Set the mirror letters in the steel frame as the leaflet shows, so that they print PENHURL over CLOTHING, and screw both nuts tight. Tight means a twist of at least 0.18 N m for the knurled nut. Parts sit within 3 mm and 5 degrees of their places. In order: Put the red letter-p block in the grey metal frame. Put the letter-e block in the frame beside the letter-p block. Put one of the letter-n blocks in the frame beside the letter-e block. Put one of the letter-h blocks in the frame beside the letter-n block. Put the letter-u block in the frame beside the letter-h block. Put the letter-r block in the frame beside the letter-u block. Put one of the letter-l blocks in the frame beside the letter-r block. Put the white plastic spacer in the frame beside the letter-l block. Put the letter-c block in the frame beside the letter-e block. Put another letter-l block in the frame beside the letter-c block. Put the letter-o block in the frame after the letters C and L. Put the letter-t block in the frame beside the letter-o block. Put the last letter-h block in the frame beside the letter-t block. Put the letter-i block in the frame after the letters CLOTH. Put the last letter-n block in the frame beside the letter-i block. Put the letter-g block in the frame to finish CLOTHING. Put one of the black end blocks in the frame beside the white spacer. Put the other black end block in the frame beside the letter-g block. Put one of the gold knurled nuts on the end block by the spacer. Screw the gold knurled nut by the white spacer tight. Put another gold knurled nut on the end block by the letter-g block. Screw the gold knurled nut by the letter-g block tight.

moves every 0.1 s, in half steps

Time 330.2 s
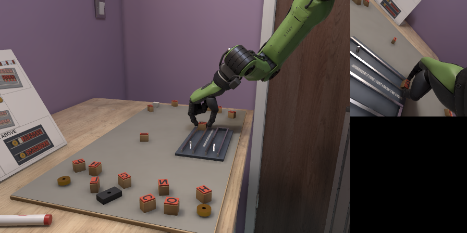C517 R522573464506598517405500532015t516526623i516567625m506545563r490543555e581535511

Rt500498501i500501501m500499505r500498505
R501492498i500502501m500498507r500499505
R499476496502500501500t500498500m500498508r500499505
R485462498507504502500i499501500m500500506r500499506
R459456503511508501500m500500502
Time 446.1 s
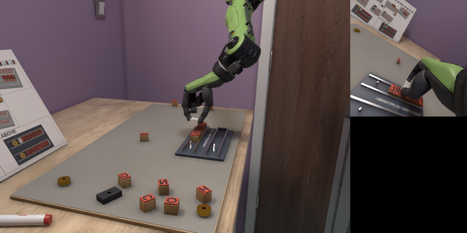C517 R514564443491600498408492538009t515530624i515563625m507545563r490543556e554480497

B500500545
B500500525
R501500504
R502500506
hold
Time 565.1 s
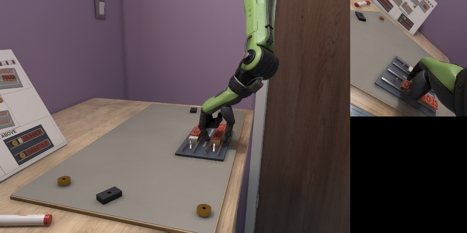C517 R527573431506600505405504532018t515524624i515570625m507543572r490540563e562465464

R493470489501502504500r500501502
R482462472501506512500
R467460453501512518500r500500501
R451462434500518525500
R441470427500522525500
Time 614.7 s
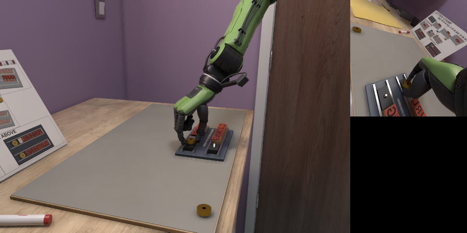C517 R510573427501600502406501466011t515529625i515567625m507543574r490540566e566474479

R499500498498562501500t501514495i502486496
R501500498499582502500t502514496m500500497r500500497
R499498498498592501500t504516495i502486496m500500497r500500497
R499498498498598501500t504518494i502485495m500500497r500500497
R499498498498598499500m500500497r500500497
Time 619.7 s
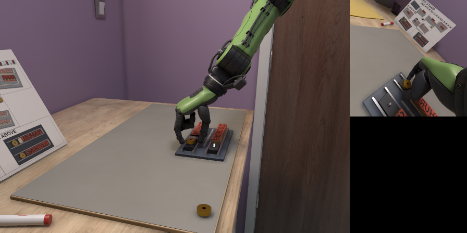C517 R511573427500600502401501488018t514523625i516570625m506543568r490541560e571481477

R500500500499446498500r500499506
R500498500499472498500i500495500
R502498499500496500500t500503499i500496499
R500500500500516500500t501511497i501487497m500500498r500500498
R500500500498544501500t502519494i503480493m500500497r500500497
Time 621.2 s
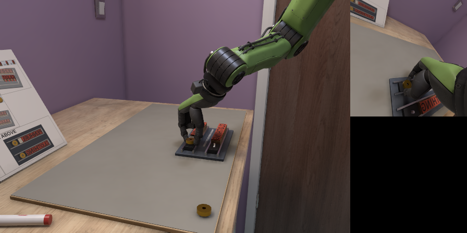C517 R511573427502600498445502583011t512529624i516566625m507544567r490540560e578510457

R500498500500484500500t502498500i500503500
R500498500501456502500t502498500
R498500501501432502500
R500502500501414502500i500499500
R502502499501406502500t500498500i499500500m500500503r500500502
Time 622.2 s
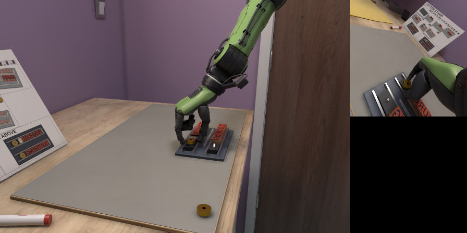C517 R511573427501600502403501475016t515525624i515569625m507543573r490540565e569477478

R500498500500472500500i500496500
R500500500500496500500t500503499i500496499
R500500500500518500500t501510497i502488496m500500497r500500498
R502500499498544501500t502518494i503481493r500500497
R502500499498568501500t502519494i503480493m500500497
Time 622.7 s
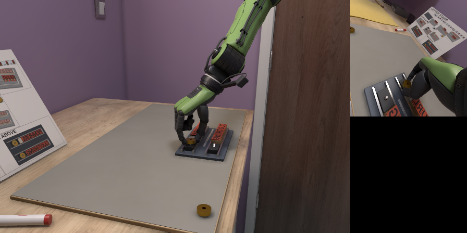C517 R510573427501600501403501477008t515531623i516565625m507544572r490540564e569477478

R499498498499586502500t502521493i503478492m500500497r500500497
R499498498498594501500t503522492i503478492m500500497r500500497
R499500498498598501500t503523492i503478492m500500497
R500498500499596498500t503521493i503479493m500500497r500500497
R498498501499590498500t503519493i503481493m500500497
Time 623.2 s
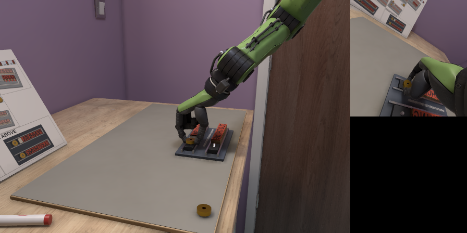C517 R511573427501600498417501555008t514531623i515564625m507544568r490540560e580501466

R498498501501576498500t503517494i503482494m500500497r500501497
R499498502501552498500t503515495i503485495m500500497
R501500502501530498500t504513496i502486496
R502500501502514499500t505513497i501488497m500501498r500501499
Rt506512497
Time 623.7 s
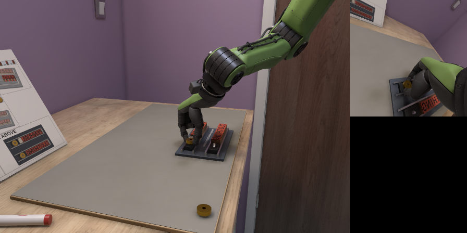C517 R510573427501600498446502584009t512530624i516564625m507544564r490542557e578510456

R502500501i501489497r499501499
Rt506511497i501491497r499501499
R502500499500498500500t504507498i500494498
R502500499500492500500t501502500i500498500r501500500
R502500501500480500500t499499500i499501500r501499501
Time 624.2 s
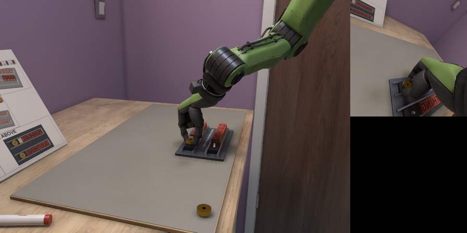C517 R510573427501600498444502583011t514529624i516564625m507545563r490543556e578510457

R501500502500456500500t499498500i500502500
R500502500501434502500t499497500i500504500
R499502498501416502500t499497500
R501500498501406502500
R501500498501402502500t501499500i500501500m500499503r500499503
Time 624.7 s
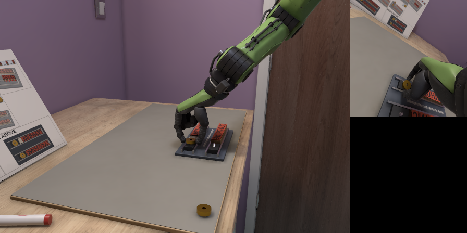C517 R510573428501600500408500538017t513524624i516568626m507545563r490542557e579495470

R501500498500402500500i499501500m500499507r500499505
R501500498501410498500i499501500m500498507r500499506
R501498498501422498500t501505500i499495500m499500508r500499507
R500498500499446498500
R500500500499470498500t501505500
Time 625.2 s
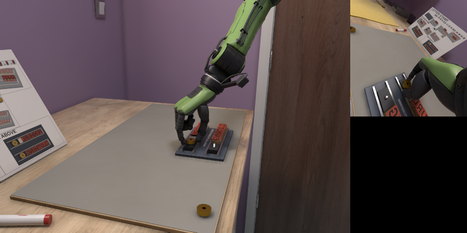C517 R510573427501600502405501468012t515528624i515567626m506543573r490540565e567475478

R502500499500496500500t501505499i501493498r499500500
R502500499500518500500t501508498i502490497m500500497r500500497
R502500499498544501500t500505498i501493497
R501500498498568501500t501505498i501492497m500500497r500500497
R501500498499586502500t502508498i501490497m500500497r500500497
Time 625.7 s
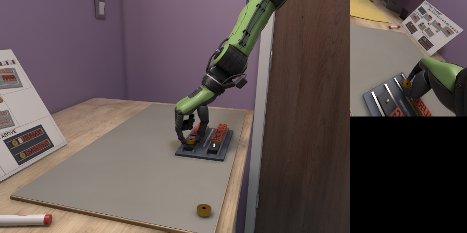C517 R510573428501600501400501490010t514529624i515565625m506543571r490540563e571480477

R499498498498596501500t503515496i502485496m500500497r500500497
R499498498498600501500t504523492i504477492m500500497r500500497
R499498498498598499500t504523491i504477491m500500497r500501497
R499498496499590498500t504523492i503478492m500500497
R497498497501578498500t504515496i502485496m500500498r500500499
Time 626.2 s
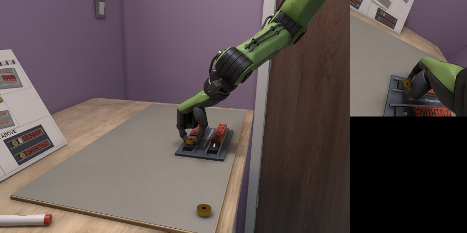C517 R511573428501600498426502567008t513531623i516563625m506544566r490541558e580504463

R498498499501556498500t502504499i501496499m500500501r500499501
R500498500501532498500t503500500i501501500m500500502
R500500500500506500500t503498500i500502500
R500500500500484500500t503498500i500502500
R500500500499456502500
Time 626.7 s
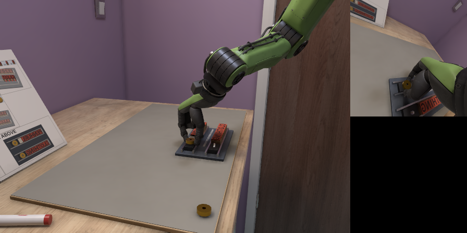C517 R511573427501600499441502581013t512527624i516566625m506544567r490540559e578509458

R500500500501434502500
R502500499501416502500
R501500498501406502500
R501500498502402501500m500500501r500500501
R501500498502404499500t501499500i499502500m500500504r500500504
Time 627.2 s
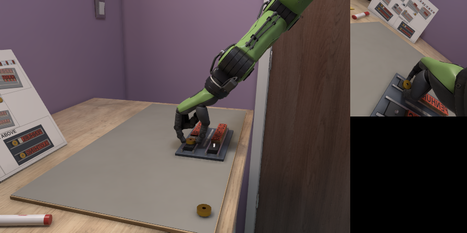C517 R510573427500600501402500521014t513526624i517566625m506544567r490540560e577490473

R502500499501410498500t501498500m500500505r500500505
R502500499499422498500t502503501i499497500m500500506r500500505
R500500500499448498500t501503501
R500498500500472500500t501504500
R502498499500496500500i500497499
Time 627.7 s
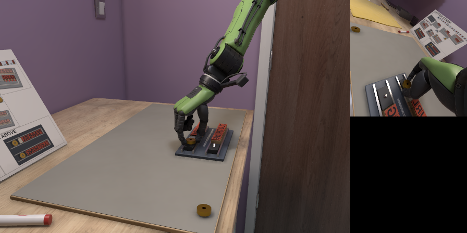C517 R510573427501600502407501464011t515528624i515566626m506543574r490540566e566474479

R502500499500518500500t501508497i501491497m500500497r500501498
R502500499498546501500t501513496i502485495r500500497
R500500500498568501500t501515496i502483495m500500497
R500500500499584502500t502518494i503480493m500500497r500500497
R500500500498594501500t502519494i503480493m500500497r500500497
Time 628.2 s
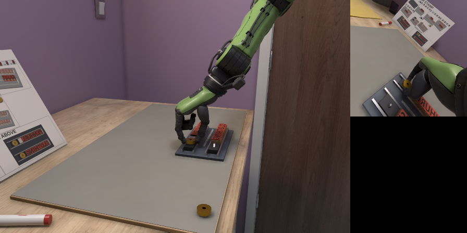C517 R511573428500600500400500507008t515530624i515564625m506544571r490540562e574485476

R500500500498598499500t502520493i503480493m500500497
R500498500499596498500t502518494i503481494m500500497r500501497
R498498501499590498500t502517495i503482495m500500497
R498498501501576498500t502516496i503483495m500500497r500501497
R498498501501552498500t502514496i503485495m500500497r500501498
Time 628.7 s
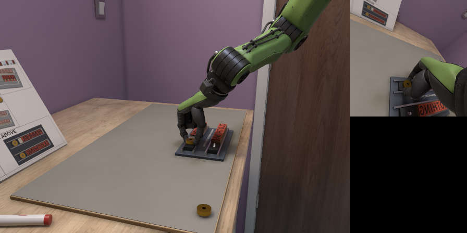C517 R511573427501600498436502577008t514530624i516564625m507544566r490541558e579508460

R501500502501530498500t503512497i502487496r500501498
R501500502502514499500t504509498i500490497m500501498r500501499
Rt505507498i499492497r500501499
Ri499493498m500501499
Rt506507498i500494498
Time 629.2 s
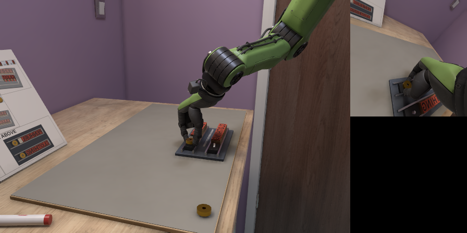C517 R510573427501600498447502585011t513529624i516565625m507545563r490543556e578511456

Rt503508498i501492498
R502500501500496500500t501505499i500495499
R502500501500488500500t499501500i500499500
R502500501500472500500t499499500i499502500
R500500500500448500500t500497500i500503500
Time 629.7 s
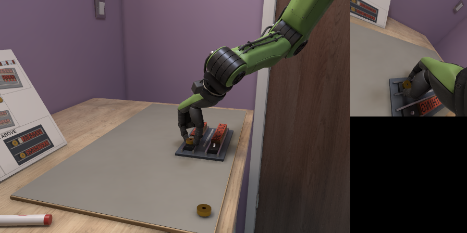C517 R510573427501600499439502579012t514528624i516565625m507545563r490543556e579509458

R500502500501426502500t499497500i500504500
R500500500501412502500
R502500499501404502500t500499500
R501500498501402502500t501499500m500499505r500498504
R501500496500404500500i500501500m500498507r500499505
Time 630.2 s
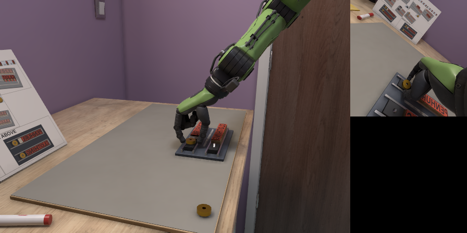C517 R511573428500600501401500516017t513525624i515569625m507545564r490542556e576488474

R501500498499412498500m500498508r500499505
R499498498499428498500t501505500i499496500m500500507r500499507
R500498500499454498500t501505500
R500498500500480500500i500495500
R502500499500502500500t501505499i501494499r500500501
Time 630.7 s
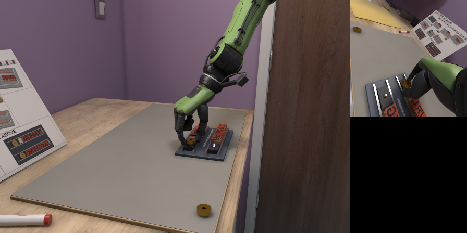C517 R510573428501600502407501464011t515529624i515567626m507543574r490540566e566473479

R501500498500524500500t501510497i502488496m500500497r500500497
R502500499498552501500t501506498i501492497
R500500500499574502500t501507498i501492497m500500497r500500497
R499500498499590502500t502509498i501490498m500500497r500500497
R499498496498596501500t503516495i502485496m500500497
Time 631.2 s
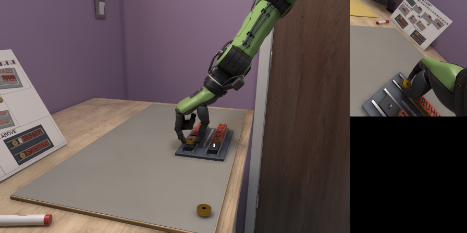C517 R511573428500600500401500511009t514530624i515564624m507544570r490540562e575486475

R499498496498600499500t504521493i503481494m500500497r500500497
R498498499498596499500m500500497r500501497
R498498499499588498500i503481493m500500497
R497498497501572498500t503512497i502490497m500500499r500500499
R499500498501548498500t501502500i500499500m500500502r500499502
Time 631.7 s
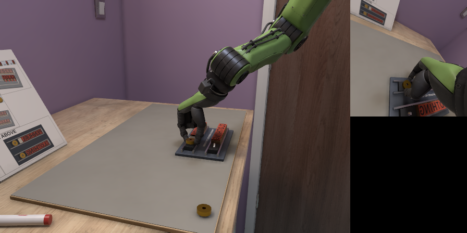C517 R511573427501600498437502578009t510530624i516564625m507544566r490541558e579508459

R500500500t503499500i500501500m500500502
R500500500500500500500t503498500i499502500
R500500500500478500500t503498500i499502500
R500500500501450502500
R500500500501426502500t502500500
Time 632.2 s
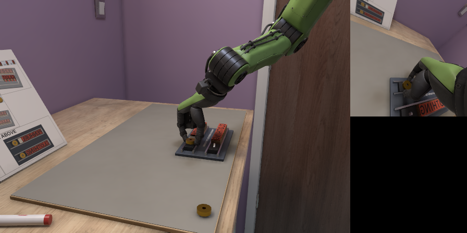C517 R510573427501600499431502572014t512526624i515567625m507544568r490540560e579506461

R502500499501412502500
R502500499501404502500
R501500498502402501500m500500501
R501500498502406499500t500499500i500502500m500500502r500500503
R501500498501412498500t501498500m499500505r500500504
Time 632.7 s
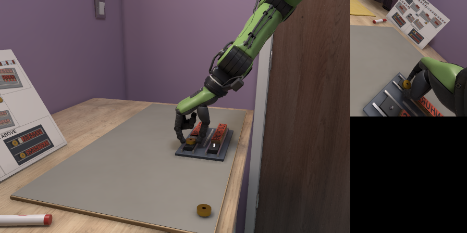C517 R510573427500600502400500499014t514526624i515567625m507544568r490540561e573484476

R502500499499428498500t501500500i500499500m499500506r500500505
R500500500499454498500t502508499i501491498m499500503r500500502
R500498500499480498500t501502500i500498500m500500502r500500502
R502498499500502500500i500499500
R502500499500524500500t501510497i502487496m500500499r500500499
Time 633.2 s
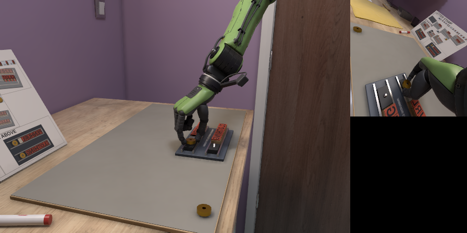C517 R511573427501600502406501465012t515528624i515567625m506543574r490540566e566474479

R500500500498552501500t502523492i504475491m500500497r500500497
R500500500498574501500t503528489i505471488
R500500500499590502500t503526490m500500497r500500497
R500500500498596501500i505474489m500500497r500500497
R500500500498598499500t502524492i504476491m500500497
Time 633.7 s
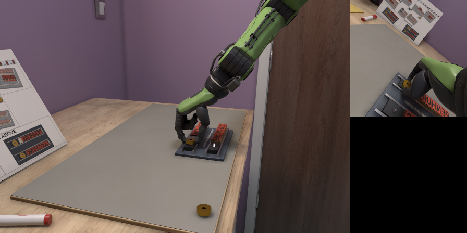C517 R511573427500600499404500529008t515531623i515563624m506543569r490540562e578492472

R500498500499594498500t502521493i504479493m500500497r500500497
R498498501501586498500t501518494i503482494m500500497
R498500501501570498500t502515495i503483494m500500497r500501497
R498500501501546498500t502513496i502486495m500500497
R501500502501524498500t504511497i502488496m500501498r500501498
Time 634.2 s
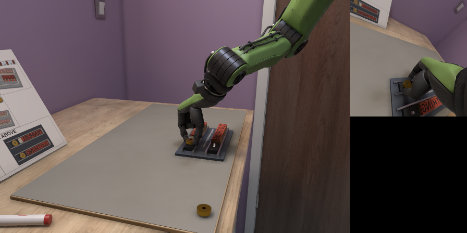C517 R510573427501600498443502582009t512530623i516564625m507543565r490541557e578510457

Ri501488497m500501498r500501499
Rt506512497m500501499r500501499
Rt506514496i501487496m500501499r500502499
hold
R502500501500498500500t502508498i500493498r500501500
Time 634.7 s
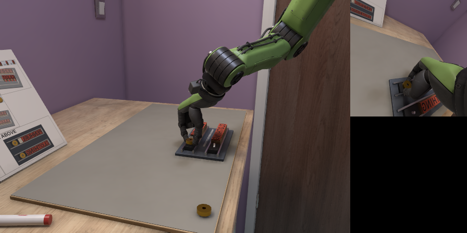C517 R510573427501600499446502584010t514529624i516564625m506545563r490543556e578510456

R502500501500490500500t500501500i500499500m500499500r500499501
R502500501500474500500t500499500i500502500
R502500501501450502500t499498500i500503500
R500500500499428502500t499497500i500504500
R499500498501412502500
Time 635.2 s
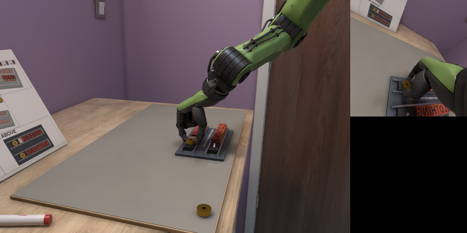C517 R511573428501600499422501562014t513526624i516567625m506544563r490542557e579503465

R499502498501404502500t500498500
R501500498500400500500m500500504r500499503
R501500498502404499500t501499500i499501500m500499506r500499505
R501500498501412498500m500500506r500499505
R499498498499428498500t502504500i499496500m500500508r500499507
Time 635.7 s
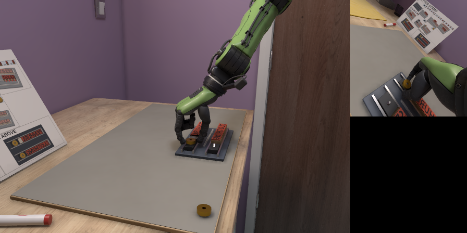C517 R511573428501600502400501491017t514524624i516569625m506543567r490541560e571479478

R500498500499454498500
R500498500500480500500i500495500
R502500499500502500500t500501500i500497499
R502500499500524500500t501507498i502490497m500500499r500500498
R501500498498552501500t501513496i502485495m500500497r500500497
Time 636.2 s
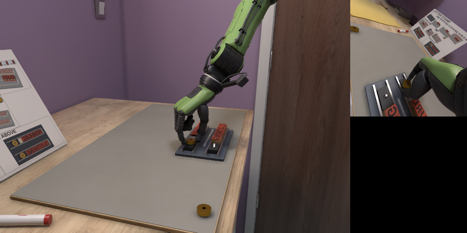C517 R511573428501600502405501470011t515529624i515566625m507544574r490540566e567475478

R502500499499574502500t502516495i503482494
R500500500499590502500t502520493i503478492m500500497r500500497
R500498500498596501500t503519494i503480493m500500497r500500497
R499498498498598499500t503517495i502483494m500500497
R498498499498594499500t502508498i501491498m500500497r500500497
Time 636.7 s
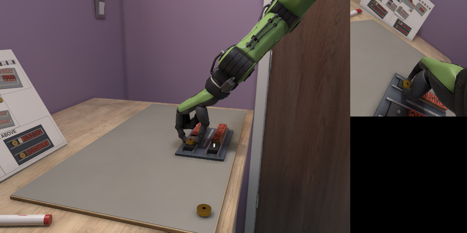C517 R511573428501600499411501545009t514530623i515564625m507544569r490540561e579497469

R498498501499588498500t503510497m500500497
R498498501501570498500t502506499i501495499m500500499r500500499
R498498501501546498500t500501500i500499500m500500501r500500501
R501500502t500499500i500501499m500500502r500500502
R503500503500498500500t501498500i500502500
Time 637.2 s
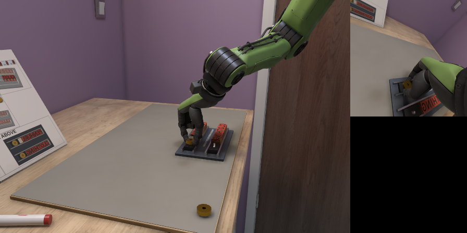C517 R510573427501600498445502583011t514528624i516565625m507544567r490540560e578510457

R503500503500476500500t501498500
R501498502501450502500
R500500500501426502500
R499500498501410502500i500500499
R499500498501404502500
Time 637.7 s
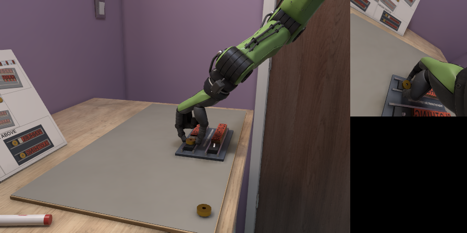C517 R511573428501600500413501548014t515526624i516567625m507544568r490540561e579498468

R501500498502402501500t500499500i499501500m500500502r500500502
R501500498502406499500t500498500i499502501m500499503r500500504
R501500498501412498500m500499504
R502498499499428498500t500504500i500496500m499500504r500500503
R500498500499452498500t500504500r500500502
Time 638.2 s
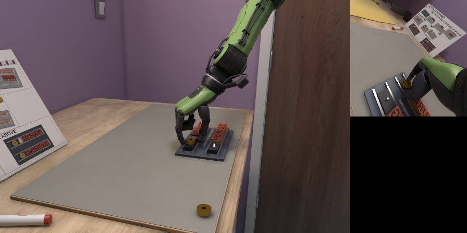C517 R511573427501600502404501472015t514525624i515569625m507543572r490540565e568476478

Ri500498500
R502500499500502500500t501501500i501497499
R502500499500526500500t501508498i502489497m500500499r500500498
R499500498499552502500t502518494i503479493m500500497r500500497
R500500500499574502500t503526490i505471489
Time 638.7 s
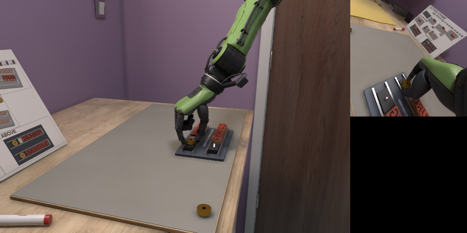C517 R510573428501600502402501481009t514530623i516565625m506543572r490540564e569478478

R502500499496590501500m500500497r500500497
R501498498498596501500i505475491m500500497r500500497
R499498496498600499500t504522493i504478492m500500497
R498498494498596499500t505519494i502480493m500500497r500500497
R498498494499588498500t509517495i495482493m500500497
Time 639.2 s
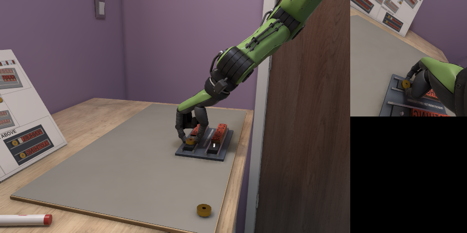C517 R511573428500600498419501559006t510532623i519562625m506543567r490540560e580501466

R499500496501572498500t510515496i499486495m500500497r500501497
R497500497501548498500t510511497i500490497m500500497
R500500500501526498500t510509498i500492498m500501498r500501498
Rt509507498i499494498r500501498
R500500500500504500500t508506499i499494498m500502499
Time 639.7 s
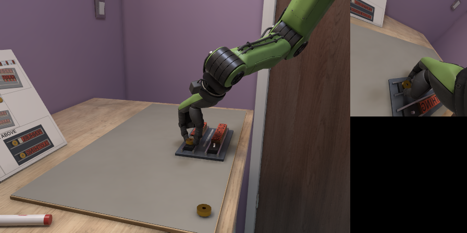C517 R511573427501600499446502584011t514529624i516565626m506544564r490542557e578510456

Ri499495498r500501499
Rt504510498i500493498
Rt500512497i502488497
Rt500513496i502487496
R502500499500494500500t499509497i501490497m500500502r500500502
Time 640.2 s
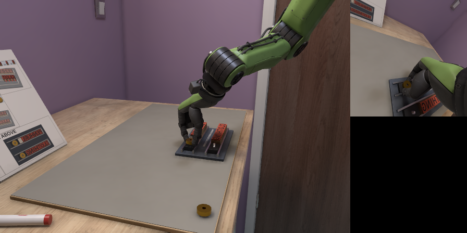C517 R510573427501600499446502584011t516529624i516565625m506545563r490543556e578510456

R502500499500484500500t500502499i500498499m500499503r500499505
R502500501500462500500t499496500i499504500m500499509r500499507
R502500501501438502500t499495500i499506500m500499505r500500507
R502500499501418502500t498495501m500500503r500499505
R499500498501406502500i500502500m500500502r500499504
